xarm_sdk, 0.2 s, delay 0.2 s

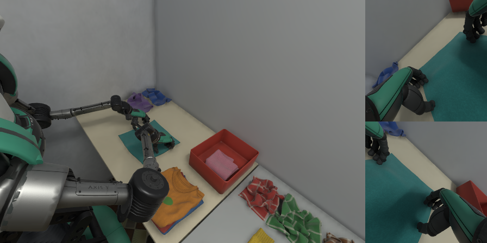R 525 -14 17, 2 0 -100, 99 12 2, 50, tips 14 14 124, 21 79 126, 5 79 125, -13 77 122, -28 79 109. L 523 193 17, 2 1 -100, -100 10 -2, 50, tips 15 -15 124, 21 -79 125, 4 -80 125, -13 -77 122, -27 -79 110. Base. Camera 166 -516 707, 54 55 -63, 76 -65 8
right.set_servo_cartesian([524.8, -13.6, 17.3, 178.9, 0.1, 96.9])
right.set_gripper_position(443)
right.move_thumb(14.4, 14.0, 124.5)
right.move_index(21.1, 78.6, 125.7)
right.move_middle(4.5, 79.4, 125.2)
right.move_ring(-12.5, 77.1, 121.9)
right.move_little(-27.7, 79.3, 109.4)
left.set_servo_cartesian([522.8, 192.7, 16.8, -178.8, 0.4, -95.5])
left.set_gripper_position(439)
left.move_thumb(14.8, -14.8, 124.3)
left.move_index(20.8, -79.0, 125.3)
left.move_middle(3.8, -79.7, 125.2)
left.move_ring(-12.5, -76.9, 121.5)
left.move_little(-27.3, -79.1, 109.6)
base.move(0.0, 0.0, 0.0)

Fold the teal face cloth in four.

right.set_servo_cartesian([525.1, -14.2, 12.3, 178.9, 0.1, 96.8])
right.set_gripper_position(184)
right.move_thumb(15.8, 31.7, 122.5)
right.move_index(21.1, 66.1, 123.9)
right.move_middle(4.5, 71.7, 123.9)
right.move_ring(-12.5, 69.4, 121.9)
right.move_little(-27.8, 71.2, 109.4)
left.set_servo_cartesian([522.9, 192.9, 12.1, -178.8, 0.4, -95.5])
left.set_gripper_position(180)
left.move_thumb(16.4, -32.7, 122.4)
left.move_index(20.8, -67.0, 124.1)
left.move_middle(3.8, -71.8, 123.9)
left.move_ring(-12.5, -69.8, 121.5)
left.move_little(-27.1, -71.8, 109.5)
base.move(0.1, 0.2, 0.0)
